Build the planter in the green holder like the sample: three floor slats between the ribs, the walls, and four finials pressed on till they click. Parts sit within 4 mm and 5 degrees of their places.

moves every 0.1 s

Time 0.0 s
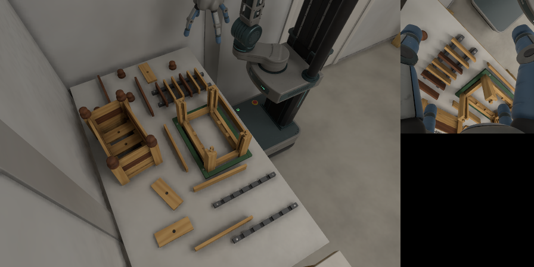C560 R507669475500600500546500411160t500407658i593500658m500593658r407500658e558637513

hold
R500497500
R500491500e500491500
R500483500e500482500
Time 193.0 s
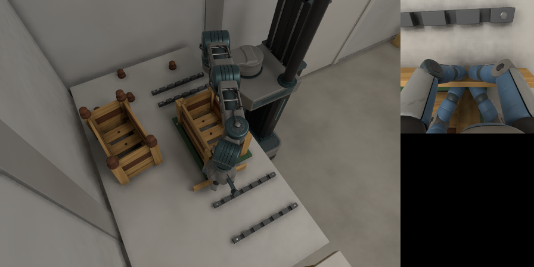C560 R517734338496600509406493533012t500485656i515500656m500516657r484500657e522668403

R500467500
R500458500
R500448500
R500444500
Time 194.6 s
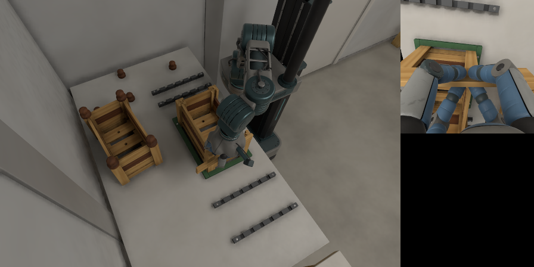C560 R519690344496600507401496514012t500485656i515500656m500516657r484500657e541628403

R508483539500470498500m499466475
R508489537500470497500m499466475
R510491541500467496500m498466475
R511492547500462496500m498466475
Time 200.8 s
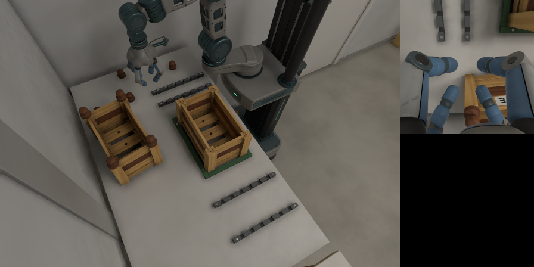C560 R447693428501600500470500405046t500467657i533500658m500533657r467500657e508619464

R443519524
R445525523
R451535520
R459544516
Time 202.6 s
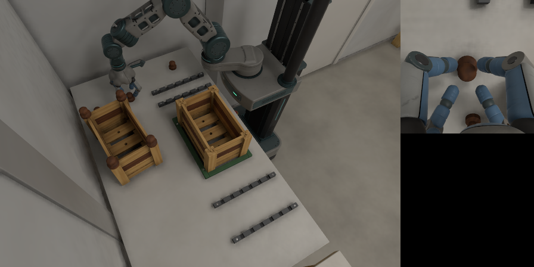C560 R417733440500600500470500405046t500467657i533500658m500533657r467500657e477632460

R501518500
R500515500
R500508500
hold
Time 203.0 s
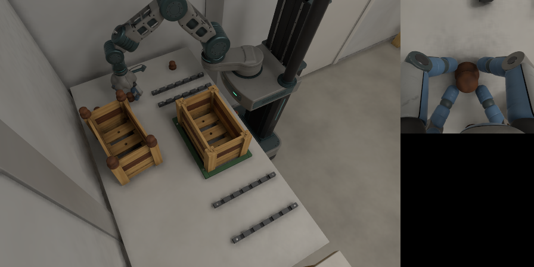C560 R417739440500600500470500405046t500467657i533500658m500533657r467500657e474634459

R500500500
Rt500505500i494500500m500495500r505500500
hold
Rt500505500i494500500m500495500
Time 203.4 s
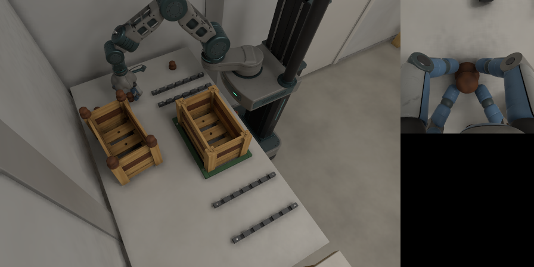C560 R417739440500600500470500405040t500471657i529500658m500530657r470500657e474634459

Rt500505500i494500500m500495500r505500500
Rt500505500i494500500m500495500r505500500
Rt500505500i494500500m500495500
Rt500505500i499500499m500495500r505500500
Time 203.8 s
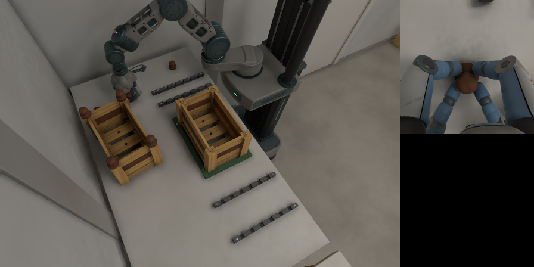C560 R417739440500600500470500405029t500476657i523500658m500524657r475500657e474634459

Rt500499500m500495500r505500500
Rt500504498i492500497m500494498r506500498
Rt500506497i490500496m500492496r507500496
Rm500493496
Rt500506498i491500497m500492496r508500496
Ri490500496m500491496r509500496
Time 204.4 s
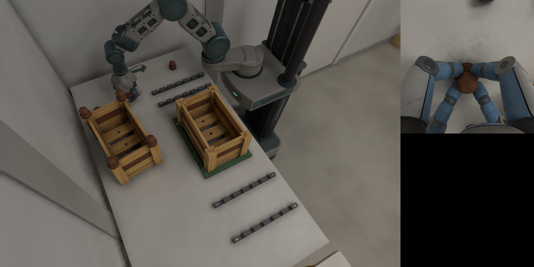C560 R417739440500600500470500405024t500478657i521500657m500521657r478500657e474634459

Rt500507497i489500495m500490495r510500495
Rt500508497i487500495m500489495r511500495
Rt500509496i486500494m500488494r512500495
R500495500i485500493m500487494r513500494
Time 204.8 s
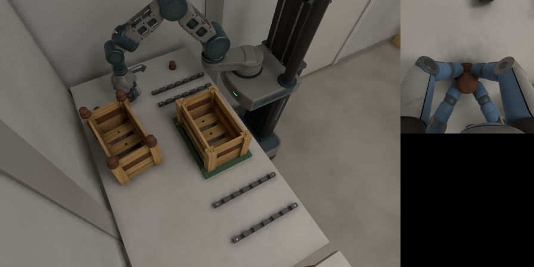C560 R417739440500600500470500405023t500479657i520500657m500521657r478500657e474634459

R500486500t500510495i484500492m500485492r514500493
R500474500i483500491m500484492r515500492
R500464500t500511495i482500491m500483492r517500492
R500455500t500512495i481500490m500482491
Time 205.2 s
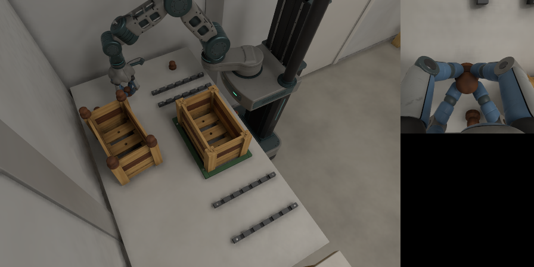C560 R417729440500600500470500405023t500479657i520500657m500521657r478500656e478631461

R500445500t500512494i480500489m500481490r518500491
R505441495t500513493i478500488m500480489r520500490
R514443487t500514493i477500488m500479489
R524451476i476500487m500478488r522499489
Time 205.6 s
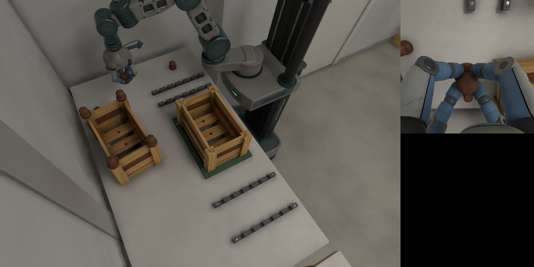C560 R419705438499600499470499405022t500479656i520500657m500521657r479500656e487626462

R532460468t500515493i475500486m500477487r523499488
R537468462t500516492i474499485m500476486r524499487
R541475459i473499484m500475485r525499486
R543480457t500517491i472499483m500474484r526499485
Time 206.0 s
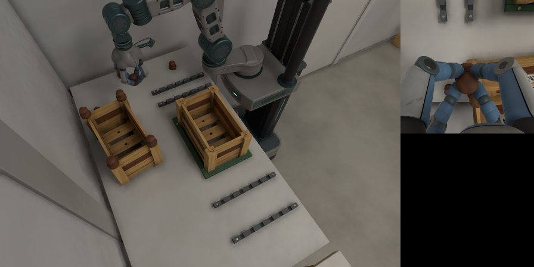C560 R437689421499600500470499405022t500479656i520500657m500520656r479500656e499621458

R544485457
R544488457t500518490i470499481m499472483r528499483
R544490456
R544493456t500520490i468499480m499470482r529499482
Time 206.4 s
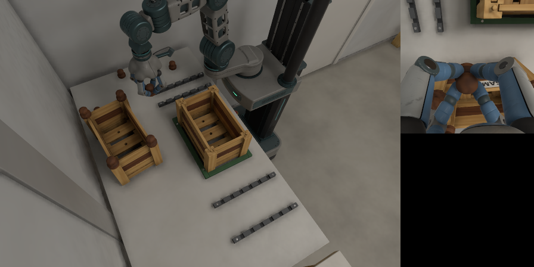C560 R456684403499600500470500405022t500480656i520500657m500520656r479500656e508620453

R544495456t500520489i467499479m499469481r530499481
R544497456t500521489i466499478m499468480r531499481
R544498456t500522488i466499477m499468479r532499480
R544499456i465499476m499467478r533499479
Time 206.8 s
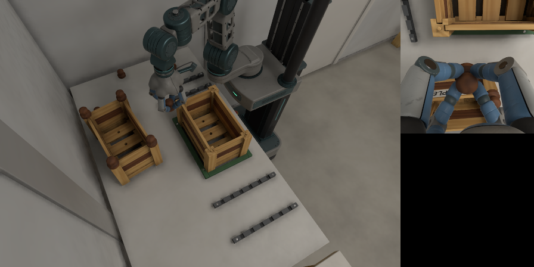C560 R475683385500600500470500405021t500480656i519500656m500520656r479500656e515619446

R544501456
R544503457
R544505457
R544507457
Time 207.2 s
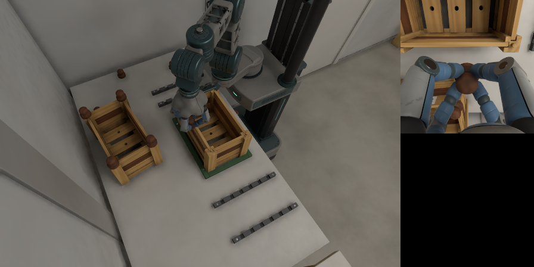C560 R492684369500600500470500405021t500480656i519500656m500520656r479500656e520620435

R543510457
R537513462
R529517471
R518518483
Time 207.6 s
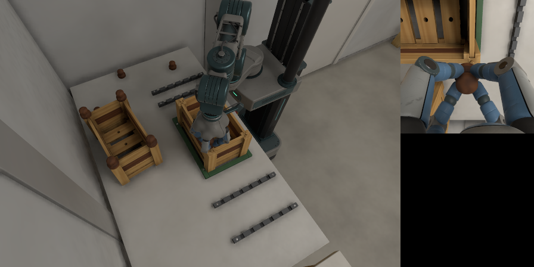C560 R509691352500600500470500405021t500480656i519500656m500520656r479500656e525622423

R507518493i464499476m499467478r533499479
R501514499
hold
Ri464499475m499467478r533499479
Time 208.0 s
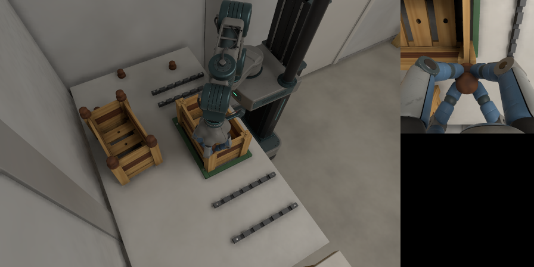C560 R510695351500600500470500405021t500480656i519500656m500520656r479500656e526623421

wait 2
R500500500
hold
R500502500
R500505500
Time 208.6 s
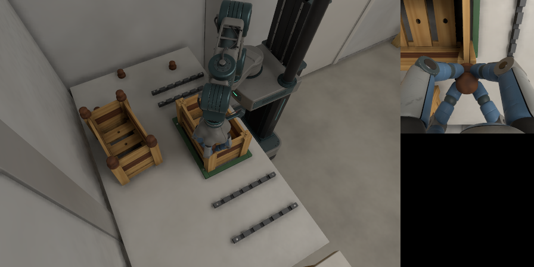C560 R510696351500600500470500405021t500480656i519500656m500520656r479500656e526623421

R500507500i464499475m499467478r533499479
R500507500i464499475m499467478r533499479
R500506501i464499475m499467478r533499479
R500507501i464499475m499467478r533499479
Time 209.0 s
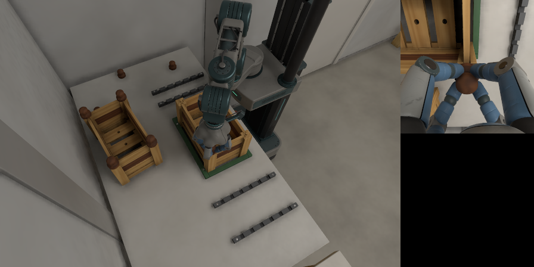C560 R510699351500600500470500405021t500480656i519500656m500520656r479500656e525623421

R500508500i464499475m499467478r533499479
R500506500i464499475m499467478r533499479
R500508500i464499475m499467478r533499479
R500511500i464499475m498467478r533499479
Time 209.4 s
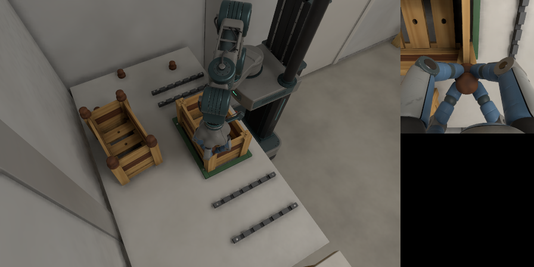C560 R510700351500600499470499405021t500480656i519500656m500520656r479500656e525623421

R500511500t500522487i465500476r534500478
R499511500
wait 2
R499507500
R499503500
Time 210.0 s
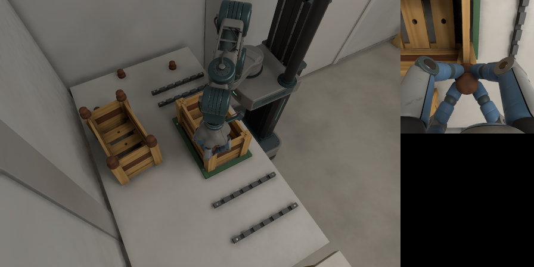C560 R510700351500600499470499405021t500480656i519500656m500520656r479500656e525623421

R500500500
R500497500
R500496500
hold
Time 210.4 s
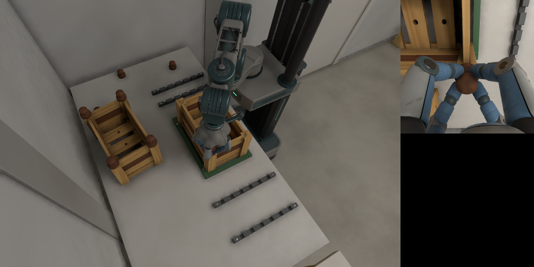C560 R510700351500600500470500405021t500480656i519500656m500520656r479500656e525623421

hold
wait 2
R500499500
R500500500t500517491i473500484m500474485r526500485
R500500500t500506498i490500496m500491496r509500496
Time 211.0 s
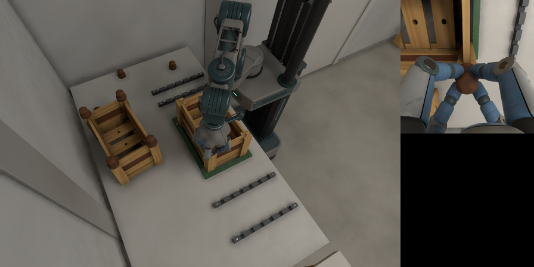C560 R510700351500600499470499405021t500480656i519500656m500520656r479500656e525623421

R500500500t500499500i501500500m500501500r499500500
Rt500497500i503500500m500503500r497500500
Rt500495500i505500500m500505500r495500500
Rt500490500i511500500m500510500r491500500
Rt500490500i512500500m500510500r489500500
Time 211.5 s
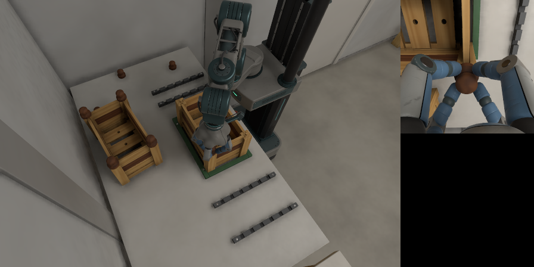C560 R510700351500600500470500405034t500473656i525500657m500526657r473500657e525623421

Rt500494501i508500501m500507501r494500501
hold
hold
Ri499500500
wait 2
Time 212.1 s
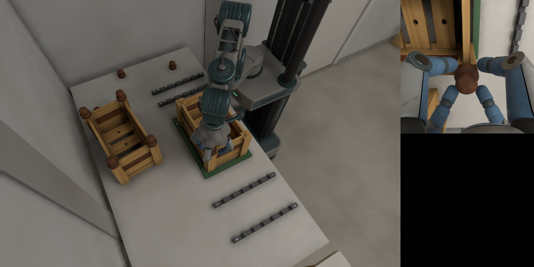C560 R510700351500600500470500405047t500467657i533500658m500533658r467500658e525623421

R500490500
R499480501
R498473503
R494472507
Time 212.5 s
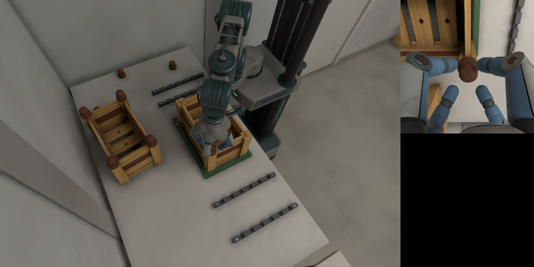C560 R509691352500600499470499405047t500467657i532500658m500533658r467500658e526622422

R484478519
R472486532
R463494542
R460500547
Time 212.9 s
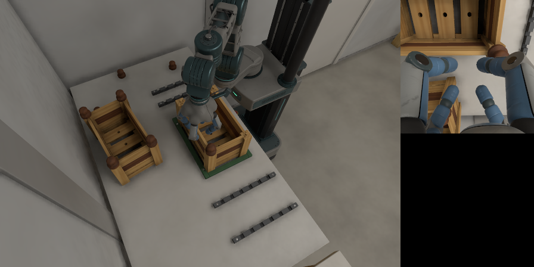C560 R499686363500600499470499405047t500467657i532500658m500533658r467500658e523620432

R460504548e487497535
R460506548
R459508548
R460509548
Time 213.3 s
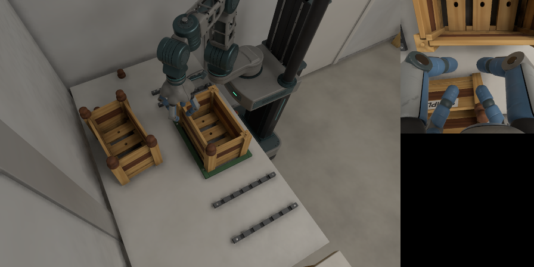C560 R479689386500600499470499405047t500467657i532500658m500533658r467500658e518619446

R460510547
R460511547
R460512547
R460513548
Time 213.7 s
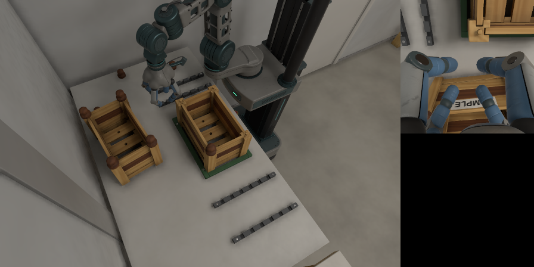C560 R462694406500600499470499405047t500467657i532500658m500533658r467500658e513619456

R460514548
R460514547
R461514546
R461515546
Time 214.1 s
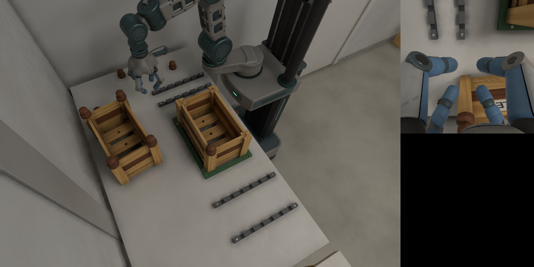C560 R445700426501600499470500405047t500467657i532500658m500533658r467500658e506620462

R461516547
R460516547
R461516546
R461518546
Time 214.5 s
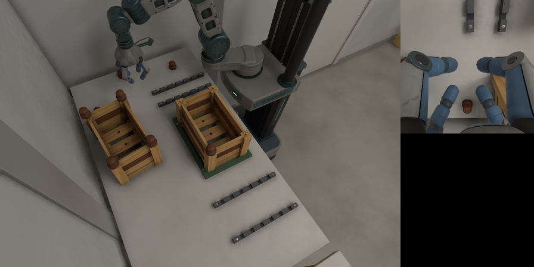C560 R428707446501600500470500405047t500467657i532500658m500533658r467500658e495622467

R461519546
R461519545
R462520545
R463522544
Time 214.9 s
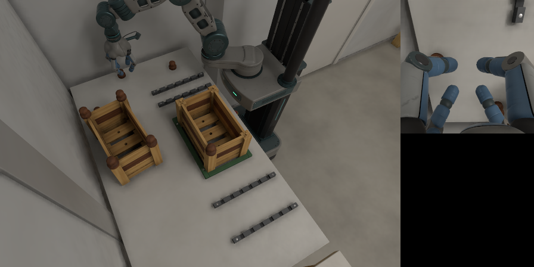C560 R411716465501600500470500405047t500467657i532500658m500533658r467500658e481628473

R465524540
R470524533
R481522521
R492519509
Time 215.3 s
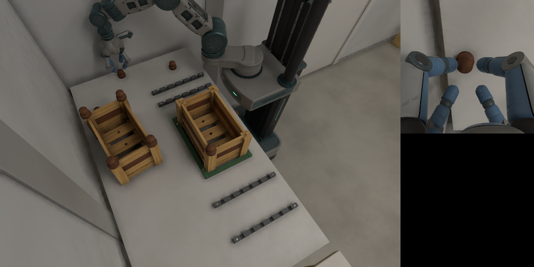C560 R400726477501600499470500405047t500467657i532500658m500533658r467500658e469637479

R498512502
hold
hold
R500499499
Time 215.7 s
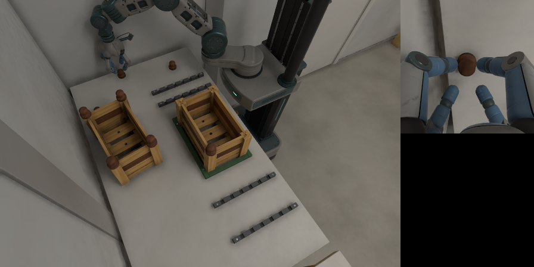C560 R400728477500600500470500405047t500467657i532500658m500533658r467500658e468638480

hold
hold
R500507500
R501515501
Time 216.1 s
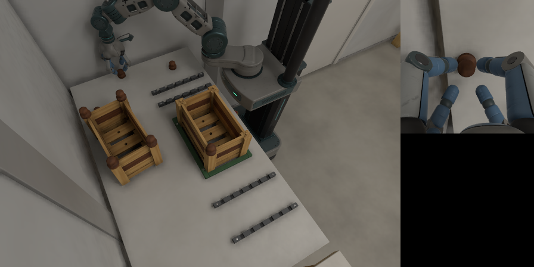C560 R400730477500600500470500405047t500467657i532500658m500533658r467500658e468638479

R501519501
R500519501
R500518500
R500515500
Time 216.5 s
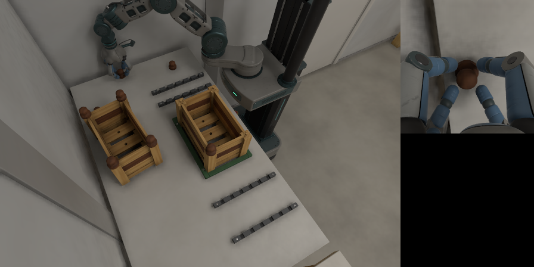C560 R400737478500600500470500405047t500467657i532500658m500533658r467500658e465641480

R500508500
hold
hold
R500500500t500505500i495500500m500495500r505500500
hold
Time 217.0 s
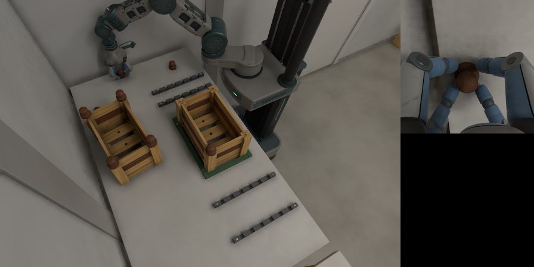C560 R400739478500600500470500405042t500470657i530500658m500531658r469500658e465641480

Rt500505500i495500500m500494500r505500500
Rt500505500i495500500m500494500r505500500
Rt500505500i495500500m500494500r505500500
Rt500505500i495500500m500494500r505500500
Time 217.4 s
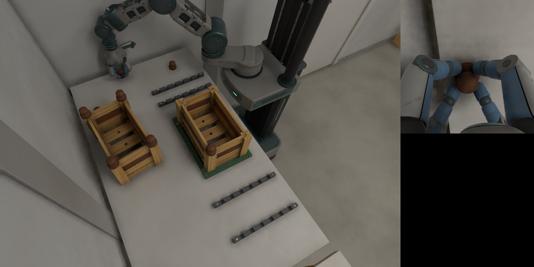C560 R400739478500600500470500405030t500476658i525500658m500524658r475500658e465641480

Rt500505500i495500500m500494500r505500500
Rt500499500i499500500m500499500r505500500
Rt500504498i493500497m500493497r506500497
Rt500506497i491500496m500491495r508500496
Rm500491496r507500496
Ri491500496m500491496r508500496
Rt500506498i490500496m500490496r509500496
Rt500507497i489500495m500489495r510500496
Rt500508497i488500495m500488495r511500495
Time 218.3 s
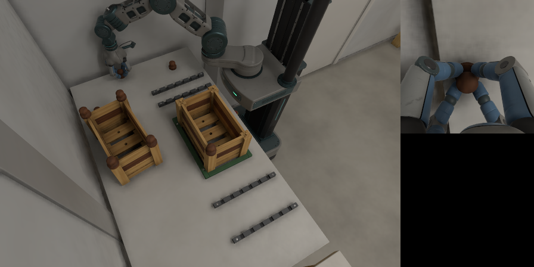C560 R400739478500600500470500405024t500478657i522500657m500521657r479500657e465641480

Rt500509496i487500494m500486494r512500494
R500495500i486500493m500485493r514500494
R500486500t500510495i485500492m500484492r515500493
R503475497i483500492m500483492r516500493
R509466493t500511495m500482491r517500492
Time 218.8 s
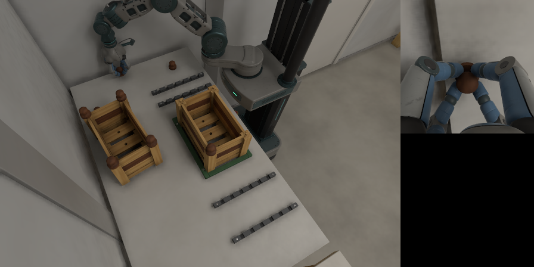C560 R401733477500600500470500405023t500479657i521500657m500521657r479500657e467639479

R519462485t500512495i482500491m500481490r518500491
R531462476t500513494i480500490m500480489r519500490
R540466468i479500489m500479489r520500489
R544470464t500514493i478500488m500478488r521500488
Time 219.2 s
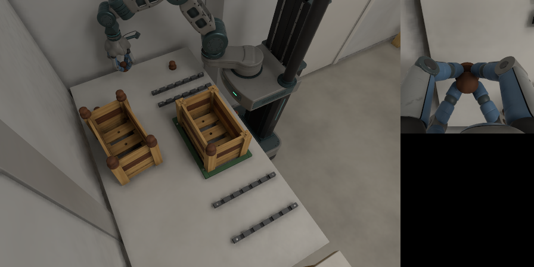C560 R410719470499600500470499405023t500479657i521500657m500520657r479500657e481628476

R546474464t500515493i477500487m500477487r522500488
R547478463t500515492i476500486m500476486r523500487
R548480463t500516492i475500486m500475486r524500487
R548482462t500517492i474500485m500474485r525500486e539491496
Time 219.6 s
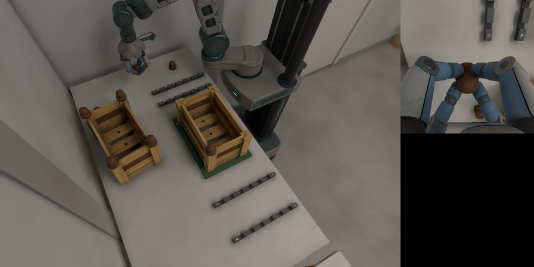C560 R432708453499600500470499405022t500479656i521500657m500520657r480500657e499621471

R549483461t500517491i473500484m500473484r526500485
R549484461t500518491i472500484m500472483r527500484
R549485461t500519490i471500483m500471482r528500483
R549487461i470500481m500470481r529500482
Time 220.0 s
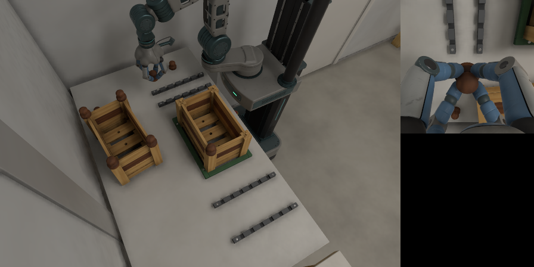C560 R453701437499600500470500405022t500479656i520500657m500520657r480500656e515619471

R549488461t500520489i469500481m500469480r530500481
R550488460t500521489i468500480m500468480r531500481
R550489460t500521488i467500479m500467479r532500480
R550490461t500522488i467500478m500466478r533500479
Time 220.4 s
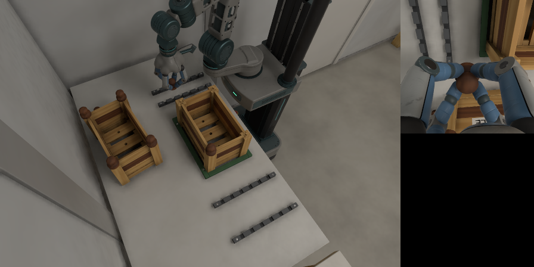C560 R474696421499600500470499405021t500479656i520500657m500520657r480500656e526620471

R550490461t500523487i466500477m500465477r534500478
R550491460
R550492460500500499500
R550492460
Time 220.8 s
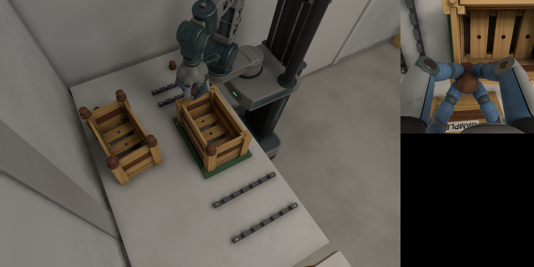C560 R495692405499600500470500405021t500480656i520500657m500520657r480500656e530621468

R550493460
R550494460
R550495460
R550496460
